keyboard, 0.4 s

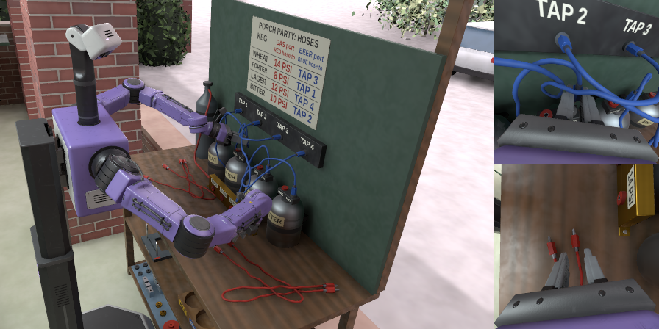R 38 916 1217, -27 91 33, 78 0 63, 31. L 43 699 1597, 93 33 16, 17 -1 -99, 16. Base. Camera 984, 4 45 89, 100 -8 0

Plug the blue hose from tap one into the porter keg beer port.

R> a21 f33 w23 q1 L> f29 i1 x16
